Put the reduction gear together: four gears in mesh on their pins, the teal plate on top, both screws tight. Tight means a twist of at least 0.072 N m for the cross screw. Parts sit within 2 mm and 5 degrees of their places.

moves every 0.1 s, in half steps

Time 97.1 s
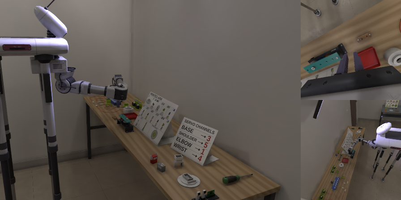C514 R438644750500600500471500596018e452593661

R485500528500418500500
R483500528500418500500
R483500528500420500500
R483500526500420500500
R485506526500424502500e497504529
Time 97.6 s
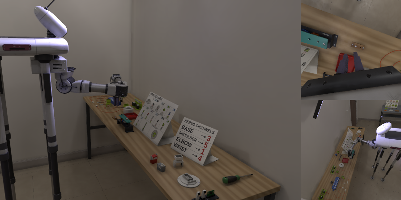C514 R433644758500600499413501549018e452589669

R487516524500430502500
R488532520502444500500
R491546513502458500500
R495554509500472500500
R496556504500484500500
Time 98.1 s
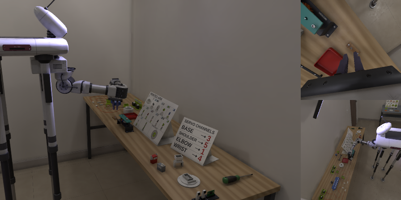C514 R431654762500600500400500510018e451594674

R498546502
R498532500
R500516500
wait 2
R500500500
R500502500
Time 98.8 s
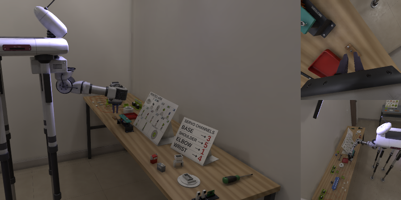C514 R431661762500600500400500507018e451597674

R500516500
R500528500
R500534502
R500532502
R498528500
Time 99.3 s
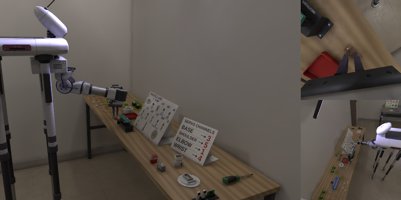C514 R431667762500600500400500507018e450600675

R498520500
R500510500
hold
hold
R500500500
hold
hold
R500500500500500500482
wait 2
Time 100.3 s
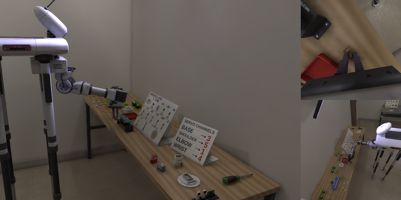C514 R431671762500600500400500507018e450601675

hold
hold
hold
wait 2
R500484500
R500464500
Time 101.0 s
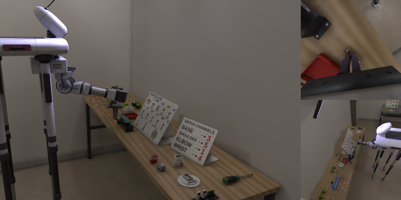C514 R431670762500600500400500507008e450601675

R500446500
R500440500e504480500
R502450500e504482498
R500466500
R500484500
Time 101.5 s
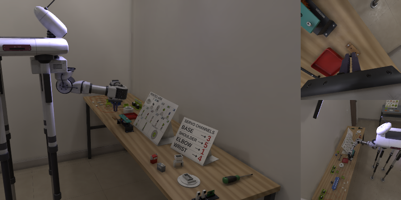C514 R431656762500600500400500507008e451595674

R500496500
hold
hold
R500484500500498500500
R502468496500496500500
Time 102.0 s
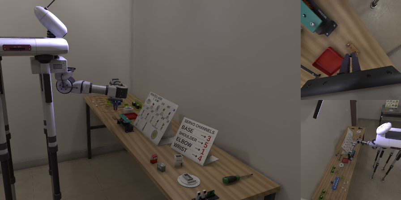C514 R431653762500600500400500506008e451594674

R508460485500490500500
R515460472500478500500
R525472453500460500500
R535484435500446500500
R539494425498440500500
